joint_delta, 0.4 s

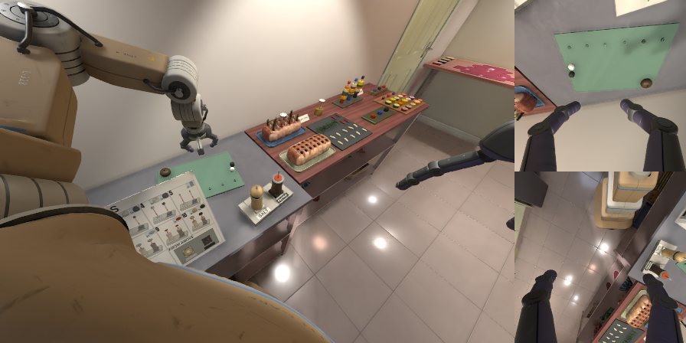R joints 135 15 -108 92 -84 43 72, 374 -165 439, 0 0 -100, 0 100 0, 126, tips 0 -74 146, 0 74 147. L joints 122 52 -135 110 -72 -14 104, 416 478 252, 27 34 -90, -78 63 0, 60, tips 0 39 146, 0 -38 146. Torso joints 671. Base. Head 30 48. Camera 84 41 679, 58 33 -75, 50 -87 0

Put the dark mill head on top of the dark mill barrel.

R501500499498499501498500 L506632505381477507380501t500500500i500500500 B500500500
